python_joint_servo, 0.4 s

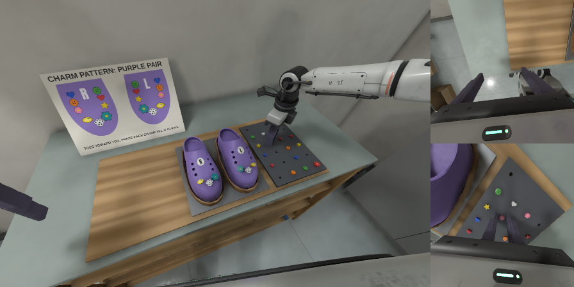R joints 98 39 -119 76 -77 68 -9, 547 -283 853, 0 0 -100, 68 -74 0, 25. L joints 107 94 -85 135 -75 106 -124, 271 369 1022, 0 0 -100, 22 -98 0, 110. Torso joints 369. Base. Head -7 49. Camera 147 -9 1334, 65 -8 -76, -12 -99 0
right.servo_j([1.712, 0.673, -2.083, 1.326, -1.348, 1.193, -0.163])
right.gripper.move(0.025)
left.servo_j([1.866, 1.637, -1.492, 2.359, -1.314, 1.845, -2.161])
left.gripper.move(0.110)
torso.move(0.369)
base.move(0.000, 0.000, 0.000)
head.move(-0.122, 0.859)

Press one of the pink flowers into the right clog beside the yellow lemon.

right.servo_j([1.712, 0.674, -2.083, 1.327, -1.348, 1.193, -0.162])
right.gripper.move(0.000)
head.move(-0.123, 0.859)
